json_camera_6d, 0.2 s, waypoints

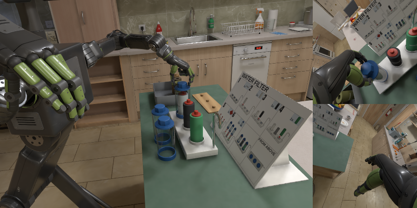R -167 3 343, 8 90 42, 98 0 -21, 96, tips 15 -12 123, 21 106 124, 4 106 125, -13 107 122, -28 104 102. L 122 -101 1094, 8 91 41, -99 4 11, 58, tips 15 -10 124, 24 -83 126, 6 -84 125, -10 -40 66, -22 -39 59. Base. Camera 595, -9 -90 -42
{"right": {"position": [-0.167, 0.003, 0.343], "rotation": [0.188, -0.430, 0.883, 0.978, 0.005, -0.207], "gripper": 0.096, "thumb": [0.015, -0.012, 0.123], "index": [0.021, 0.106, 0.124], "middle": [0.004, 0.106, 0.125], "ring": [-0.013, 0.107, 0.122], "little": [-0.028, 0.104, 0.102]}, "left": {"position": [0.122, -0.101, 1.094], "rotation": [-0.087, 0.412, -0.907, -0.993, 0.040, 0.113], "gripper": 0.058, "thumb": [0.015, -0.010, 0.124], "index": [0.024, -0.083, 0.126], "middle": [0.006, -0.084, 0.125], "ring": [-0.010, -0.040, 0.066], "little": [-0.022, -0.039, 0.059]}, "base": [0.000, 0.000, 0.000]}

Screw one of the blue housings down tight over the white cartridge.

{"right": {"position": [-0.167, 0.002, 0.343], "rotation": [0.188, -0.431, 0.883, 0.978, 0.005, -0.207], "gripper": 0.096, "thumb": [0.015, -0.012, 0.123], "index": [0.021, 0.106, 0.124], "middle": [0.004, 0.106, 0.125], "ring": [-0.013, 0.107, 0.122], "little": [-0.028, 0.104, 0.102]}, "left": {"position": [0.123, -0.102, 1.095], "rotation": [0.324, 0.359, -0.875, -0.942, 0.211, -0.263], "gripper": 0.058, "thumb": [0.015, -0.011, 0.124], "index": [0.024, -0.083, 0.125], "middle": [0.006, -0.083, 0.125], "ring": [-0.010, -0.040, 0.066], "little": [-0.021, -0.040, 0.059]}, "base": [0.000, 0.000, 0.000]}
